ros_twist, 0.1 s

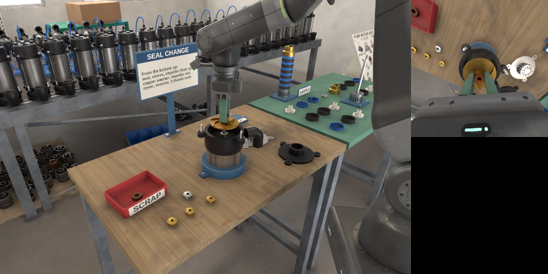R 460 -276 178, 0 0 -100, -13 -99 0, 24. Camera 400 492 534, 13 -86 -49, -99 -15 -1

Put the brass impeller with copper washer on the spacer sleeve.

twist: {linear: {x: 0.000, y: -0.005, z: -0.024}, angular: {x: 0.00, y: 0.00, z: 0.00}}
gripper: {position: 0.000}
